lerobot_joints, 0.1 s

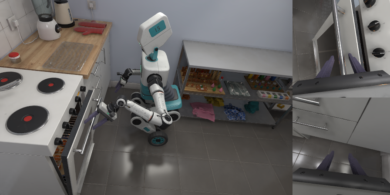R joints -12 24 -23 133 1 -87 33, 370 -199 419, 48 0 -87, 0 -100 0, 60. L joints -47 76 69 116 69 -69 105, 476 545 747, 74 18 -65, 67 -5 74, 60. Torso joints 15. Base. Camera 256 1288 1669, -11 -74 -67, -99 5 10
{"right_j1.pos": -12.2, "right_j2.pos": 24.0, "right_j3.pos": -23.0, "right_j4.pos": 133.3, "right_j5.pos": 1.5, "right_j6.pos": -86.8, "right_j7.pos": 32.8, "right_grip.pos": 47, "left_j1.pos": -46.8, "left_j2.pos": 76.2, "left_j3.pos": 69.2, "left_j4.pos": 115.9, "left_j5.pos": 68.5, "left_j6.pos": -68.9, "left_j7.pos": 105.2, "left_grip.pos": 47, "t1.pos": 15.0, "forward.pos": 0.0, "left.pos": 0.0, "turn_left.pos": 0.0}

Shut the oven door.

{"right_j1.pos": -12.1, "right_j2.pos": 24.0, "right_j3.pos": -22.9, "right_j4.pos": 133.5, "right_j5.pos": 1.6, "right_j6.pos": -86.9, "right_j7.pos": 32.8, "right_grip.pos": 47, "left_j1.pos": -47.7, "left_j2.pos": 82.4, "left_j3.pos": 66.5, "left_j4.pos": 111.3, "left_j5.pos": 68.3, "left_j6.pos": -65.1, "left_j7.pos": 107.7, "left_grip.pos": 47, "t1.pos": 14.4, "forward.pos": 0.0, "left.pos": 0.0, "turn_left.pos": 0.0}
